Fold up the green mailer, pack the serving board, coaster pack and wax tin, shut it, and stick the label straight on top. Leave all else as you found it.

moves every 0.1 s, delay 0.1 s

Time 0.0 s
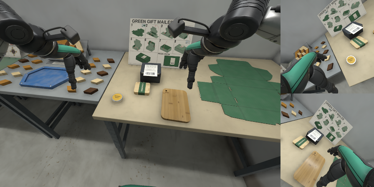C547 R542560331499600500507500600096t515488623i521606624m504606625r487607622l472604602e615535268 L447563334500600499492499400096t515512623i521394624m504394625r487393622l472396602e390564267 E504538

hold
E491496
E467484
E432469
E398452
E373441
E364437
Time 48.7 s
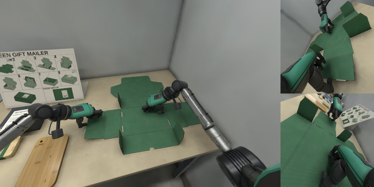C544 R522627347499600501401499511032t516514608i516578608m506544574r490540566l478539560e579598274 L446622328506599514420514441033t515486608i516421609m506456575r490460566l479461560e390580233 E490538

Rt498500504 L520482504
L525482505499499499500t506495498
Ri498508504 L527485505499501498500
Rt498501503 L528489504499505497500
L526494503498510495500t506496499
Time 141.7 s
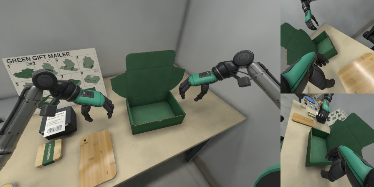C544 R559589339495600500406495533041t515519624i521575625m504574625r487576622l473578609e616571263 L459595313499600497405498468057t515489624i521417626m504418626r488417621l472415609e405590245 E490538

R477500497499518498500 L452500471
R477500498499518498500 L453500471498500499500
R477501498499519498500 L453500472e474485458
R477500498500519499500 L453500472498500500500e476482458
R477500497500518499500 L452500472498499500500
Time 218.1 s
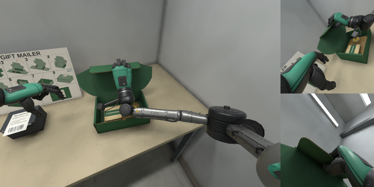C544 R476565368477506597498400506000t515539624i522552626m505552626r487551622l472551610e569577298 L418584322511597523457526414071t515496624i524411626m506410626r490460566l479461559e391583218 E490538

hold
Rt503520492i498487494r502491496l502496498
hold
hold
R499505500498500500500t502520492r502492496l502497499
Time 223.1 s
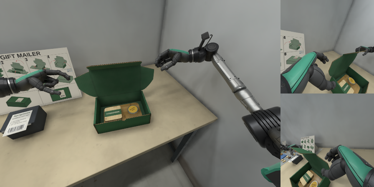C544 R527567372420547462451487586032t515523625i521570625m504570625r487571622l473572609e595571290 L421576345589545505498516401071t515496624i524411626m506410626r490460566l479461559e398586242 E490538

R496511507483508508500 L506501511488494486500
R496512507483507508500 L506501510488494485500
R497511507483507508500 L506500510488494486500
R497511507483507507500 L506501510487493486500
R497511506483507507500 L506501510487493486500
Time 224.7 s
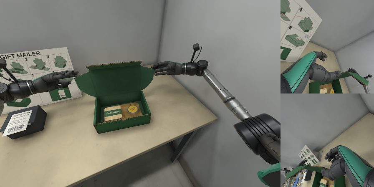C544 R524575378406507466469524592032t515523625i521570625m504570625r487571622l473572609e591577289 L426575354599507513514476404066t558468620i525386618m506388625r490458589l479463568e402588245 E490538

Lt491441461i501481485m499470480r493411502l481423512
Lt481466477i500493493m499486489r500448482l487441486
Lt487488493i500497496m500493493l496475483
Lt493496499m500497497r501491491l500491492
L500500500t510505500i498502502m499505505r503505504
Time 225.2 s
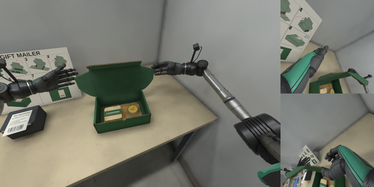C544 R524575378406507466469524592032t515523625i521570625m504570625r487571622l473572609e591577289 L426575354599507513514477404029t558397574i527358598m505348603r482362604l459380588e402588245 E490538

Lt511505500i497502502m499505505r503505505
Lt509504499i497505505m499505505r501505505l500499499
Lt509504498i499505505m499506505r499506504l500499498
Lt509505498i501505505m499506505r499506504
Li501505505m499506505r500506504l500499498
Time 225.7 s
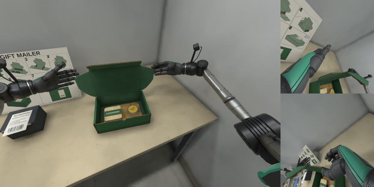C544 R524575378406507466469524592032t515523625i521570625m504570625r487571622l473572609e591577289 L426575354599507513514477404029t573404573i524364604m503357612r484369610l460377586e402588245 E490538

Lt505504499i500505504m500506504r500506504l500498498
Lt505504499i499505504m500506504r500506504l500498498
Lt509508500i499505504m500506504r500506504
Lt511510500i500506504m500506504r501506503l500499498
Lt511510500i500506504m500506504r501506503
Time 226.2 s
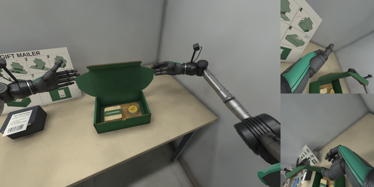C544 R524575378406507466469524592032t515523625i521570625m504570625r487571622l473572609e591577289 L426575354599507513514477404029t584413572i524372611m503366618r484378616l460376584e402588245 E490538

Lt510510500i500506504m500506504r501506503
Lt509509499i499506503m500507503r500506503l499499498
Ri500501500 Lt507507498i499506503m500507503r500506503
Rt515506500i501511501m499504502r500501500 Lt507505495i500506503m500507503r500507502l499499498
Rt539524493i502535497m499522504r499512502l498504500 Lt507505494i500506503m500507503r501507502
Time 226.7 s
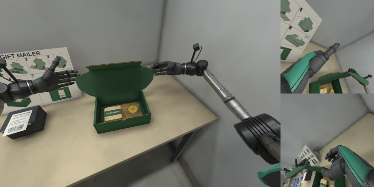C544 R524575378406507466469524592033t518524625i521573626m504571626r487571622l473572609e591577289 L426575354599507513514477404032t597426570i523382616m503377624r485388620l460378587e402588245 E490538

Rt550544477i504559482m499556496r498533501l495514499 Lt507506494i500506503m500507503r501507502l500498498
Rt536558462i505556474m500568482r496557488l491532491 Lt506507496i499506503m500507502r501507502l500498498
Rt502559455i503535477m501553475r496557476l490541481 Lt505506497i499506502m500507502r500507502
Rt491537470m501523485r498537477l493532480 Lt505507497i500506502m500507502r500507501l500499498
Rt487519486i501506494m501510490r499515487 Lt505508496i500506502m500507502r500507501l500499498
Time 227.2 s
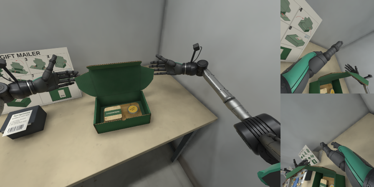C544 R524575378406507466469524592031t563598578i526640600m504648608r483639603l461616593e591577289 L426575354599507513514477404030t607435562i522391620m503388627r486400623l460377585e402588245 E490538

Rt494506496m500506494r500505494l499506493 Lt505507497i500506502m500507502r501507501
Rt509492505i499497504m500495504r501494505 Lt505508496i500506502m500507501r501507501l500498498
Rt510494501i498496504r502493507l500502498 Lt505509496i500506501m500507501r501507501
Rt511495498i497496504m499492507r503493507 Li499507501m500507501r500507500
Rt513495495i498493507m499492507r501492506 Lt503508497i499507501m500507501r500506500l499499498
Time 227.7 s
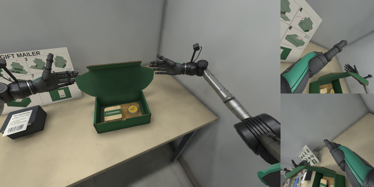C544 R524575378406507466469524592030t567597576i525639603m504645610r484637605l460622585e591577289 L426575354599507513514477404032t614447557i522400623m503398629r487410624l460376584e402588245 E490538

Rt515492496i500493506m499492506r499492506 Lt504508497i499507501m500507501r500504500l499499498
Rt515491497i500493506m499491506r499492506 Lt504510496i500506501m500507500r500503500l500500499
Rt512491497i500492506m499491506r500492505 Lt504510496i500505501m500507500l500502502
Rt511491497i499492506m500491505r501491505 Lt503508496i500505501m500507500r500502499
Rt513488496i499492505m500491505r501491505 Lt502507496i500505501m501506500
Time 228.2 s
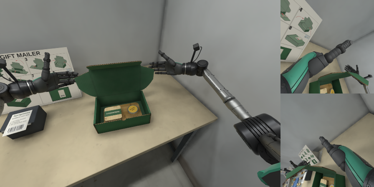C544 R524575378406507466469524592028t589585569i524626614m503630620r484623615l460623585e591577289 L426575354599507513514477404035t620461551i522411625m503411630r487416624l460377585e402588245 E490538

Rt511489496i499492505m500491505r501491504 Lt502507496i500505500m501505500r500502499
Rt509490496i500491505m500491504r500491504 Lt502509496i500506500m500503499r500502499
Rt509490496i500491504m500490504r500491504 Lt502510495i500505500m500502499r500502499
Rt509488496i500491504m500490503r500491503 Lt502509496i500504500m500502499r500502499
Rt508488496i499491504m500490503r501491503 Lt501508496i500504500m500502499r500502499
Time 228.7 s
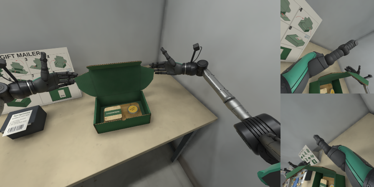C544 R524575378406507466469524592031t605568563i523611621m503615627r485608621l460623585e591577289 L426575354599507513514477404041t623474545i521419625m504416629r487420622l460377585e402588245 E490538

R488499503498501502500t506490496i499491503m500490503r501491502 L509499508499500497500m500502499r500502499
R468498508496501507500t506491496i499491503m500490502r501491502 L524497522499500492500m500502499
R454497507495499509500t506489495i500491503m501490502r501490502 L537497527499501490500m500502499
R455498499497497506500t506488495i500491502m501490501r501490501 L541498520500502493500m500502499
R462499489499496501500t504491496m500490501r501491501 L540499508500504498500m500502499
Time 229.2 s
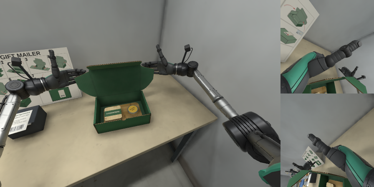C544 R509574380406496465465526590032t615551556i522597627m504599631r487593625l461623585e582579292 L439574362599497511510474404043t623479542i521422625m504420628r487422621l460377585e409590252 E490538

R467499481501495498500t503492497i500497500m500490501r500494500e495502499 L538498498501505502500m500502499
R476500478503495496500t504491496i499495500m500491500r500495500e503501497 L531500490501505506500m500502499
R489502477505497493500t504489495i499494500 L521503484501503509500m500502499
R498507477506499490500t504488494i500494500m500497499r500497499 L512507481501501511500m500502499
R502506477507500490500t503489495i500495500m500497499r500498499 L509506479501500512500e485500481
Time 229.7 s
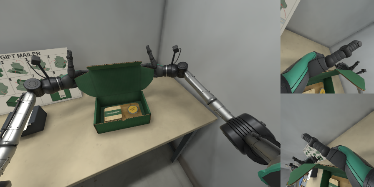C544 R500576370409507460462525589036t620536550i521588627m504587631r487585625l461623585e585580289 L452576358600508505507476403041t623479542i521422625m504423626r487422621l460377585e410591250 E490538

R503506478506501491500t502489494i500495500m500497499r500498499 L508506479501499511500
R504507480505504492500t502489494i500496500m500497499r500497499 L506506481501496509500
R503505487503509495500t501492496i500497500m500497499 L504505487501491506500
R501503496501515499500i500497499r500497499 L501503495501485502500
R500501502500519502500m500498499r500497499 L499500502501481498500
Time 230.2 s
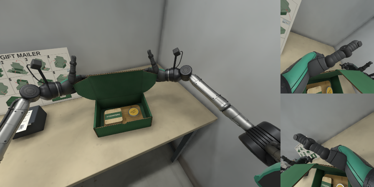C544 R501579363406520471476522595045t623522543i521582627m504582629r487581623l461623585e596580282 L454579351596521517521479405041t623479542i521422625m504423626r487422621l460377585e404593239 E490538

R499501504500520502500i500498499m500498499 L499500504501480497500
R498501503499520503500i500497499m500498499 L500500504501480496500
R496500502499520504500m500498499 L502500503501480496500
R493501499499520505500m500498499 L506500503501479495500
R489501498499521505500m500498498 L509502503501479495500
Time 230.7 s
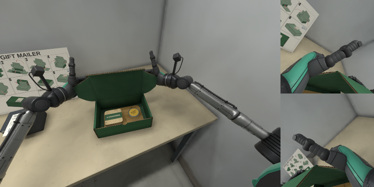C544 R501579366401516501504522597042t623521542i521578625m504579628r487579622l460623585e602579278 L453579353588517545548479415041t623479542i521422625m504423626r487422621l460377585e408597233 E490538

R486502499499522505500 L512503505501479495500
R482503502499522504500t500501500m500498499 L515503509501478496500
R481501503500520503500t500504499 L516499511502480497500t500498499e558516504
R484495505502517503500t500505500 L514494511503484498500t500496500e539508506
R488490506504514503500t500506500 L510489510505487499500t500495501e524503508
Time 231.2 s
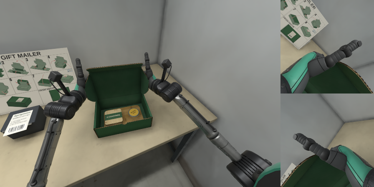C544 R494577367407511535537523590038t623524541i521578625m504576626r487579622l461623585e580600268 L458578357567511574574478436039t623477541i521422625m504423626r487422621l460377585e435608232 E490538

R489486505505512503500t500504500 L508485509506489500500t500496500e519501509
R492487502504509502500t500498500 L507486506505492500500t500501501e514500508
Rt500494501 L504491503t500504500e508499505
R499498500 L502497501500498500500e504500502
Lt500503500
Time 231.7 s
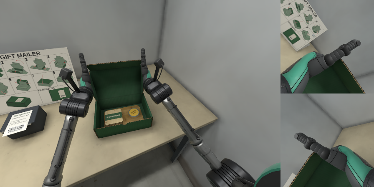C544 R491572368411507546546519587039t623523542i521578625m504576626r487579622l461623585e570604265 L460573360558507581581482444040t623477542i521422625m504423626r487422621l460377585e440608235 E490538

hold
Rt500499500
hold
R500500496 L501501496e498500497
R502502489 L504502489500499501500e492501491
R504503483500500500500 L505503482500499500500e487501486
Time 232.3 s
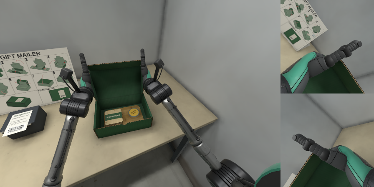C544 R491573366412507546546519586041t623521542i521578625m504576626r487579622l461623585e570604263 L461573358558507581581482444041t623479543i521422625m504423626r487422621l460377585e439608233 E490538

R505504480499499502500t500501500 L505504479500500498500e484501483
R505505480499499504500t500503500 L505505479500501496500i499502501e488501481
R505506480498499505500t500506500r501499499 L506506480501501495500i499503501r501500500e496501479
R504508481498499505500t500506501r501498499 L506507481501501495500i499501500r501501501
R503510481498498505500r500497499 L506510482501502495500t500499500r501503501
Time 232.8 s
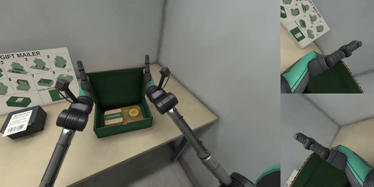C544 R494575357410503544544523587036t623526542i521578625m504576626r489579621l461623585e574606254 L463575348559503581579478443040t623479542i521424626m504423626r488420621l460377585e434609223 E490538

R503512482499498505500t500498501r499496499 L506513483501502495500t500497500r499503501
R503514482499498505500t500495500r498495500 L506514484501502494500t500496500i501499500r498505500
R501512486498498505500t500495500 L506512488500502495500t500496500
Rr498497500 L505508494t500501501
R497504498 Lt500503501r499502500
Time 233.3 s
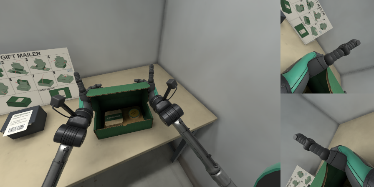C544 R496579350409498542540525588040t623522542i521578625m504576626r488578621l461623585e578607246 L464580341561499579576475440037t623475542i521423625m504423626r489421622l460377585e434609214 E490538

hold
L503502502t500502500
R497503499499499501500 L503502501500501498500
R498506495500495498500r499498500 L504505497499505501500r499503500
R499508490500490495500 L506507492498510505500r499502500
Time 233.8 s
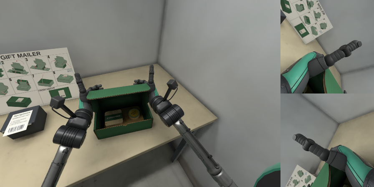C544 R496579349409499541539524589041t623521542i521578625m504576626r488578620l461623585e579606246 L464580341562499578576476440040t623478543i521422625m504423626r489420622l460377585e433609214 E490538

R500509486501487493500 L507509488497513508500
R501509485501486492500 L507509487497514508500
R502511485500490494500 L506510487498510505500
R502512485500495497500 L506511486499506503500r500502500e484491489
R501510489 L504509490e495496490
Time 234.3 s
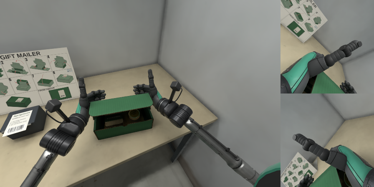C544 R497585341403511523525518595041t623521542i521578625m504576626r488578620l461623585e597597249 L467585333575511565566482427040t623478543i521422625m504423626r488420622l460377585e415602210 E490538

Le498499496
L501501500
hold
R500500500500500500500 L500500500500500500500
R500500500
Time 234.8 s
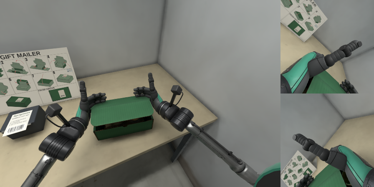C544 R497586340403511523524517596041t623521542i521578625m504576626r488577620l461623585e597597248 L468586332576512564565483426040t623478543i521422625m504423626r489420622l460377585e414601209 E490538

hold
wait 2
R501505493499500500500 L502505495
R502509488 L504509491
R502509489499499500500 L504508492499501500500
R502502495 L501501496
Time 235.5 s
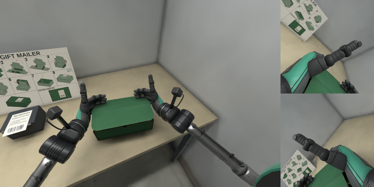C544 R498588337403512522524517596041t623521542i521578625m504576626r488577620l461623585e599597245 L469588330576512564565483426040t623479543i521422625m504423626r489420622l460377585e415601206 E490538

R506489504499501501500 L493488501500500498500
R512477511498502502500 L484476504501498497500
R520468515499502502500 L476468504
R525466516500501502500 L471466503500499499500r500501500e471483508
R529464516 L467465501500499499500e465476506
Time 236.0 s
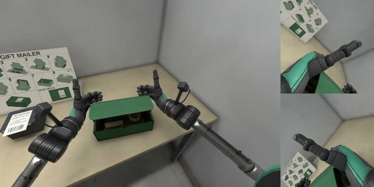C544 R504579341403510524525519595041t623521542i521578625m504576626r487576620l461623585e604591250 L462579330575510565566482427040t623479543i521422625m504423626r489422622l460377585e407597209 E490538

R530466516 L466466500e465473503
R521477510 L477477499
R509490504
hold
hold
